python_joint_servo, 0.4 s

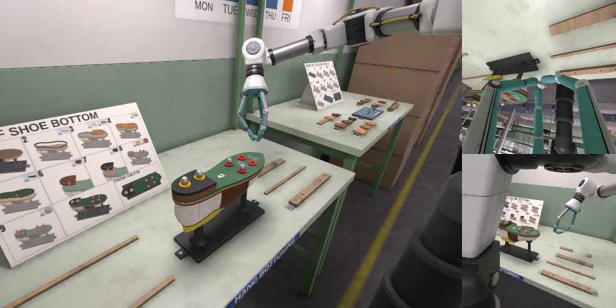R joints 82 53 -104 79 -57 76 -9, 487 -190 182, -31 46 -83, -89 -44 9, 11, tips 0 -9 198, 12 5 199, -12 5 199. Torso joints 455. Base. Camera 242 495 482, 39 -80 -45, -89 -46 5
arm.servo_j([1.430, 0.928, -1.811, 1.371, -0.992, 1.335, -0.154])
arm.gripper.move(0.011)
arm.move_thumb(0.000, -0.009, 0.198)
arm.move_index(0.012, 0.005, 0.199)
arm.move_middle(-0.012, 0.005, 0.199)
torso.move(0.455)
base.move(0.000, 0.000, 0.000)

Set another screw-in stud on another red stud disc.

arm.servo_j([1.329, 0.904, -1.680, 1.358, -0.879, 1.407, -0.749])
arm.gripper.move(0.000)
arm.move_thumb(0.000, -0.007, 0.198)
arm.move_index(0.005, 0.003, 0.197)
arm.move_middle(-0.004, 0.004, 0.197)
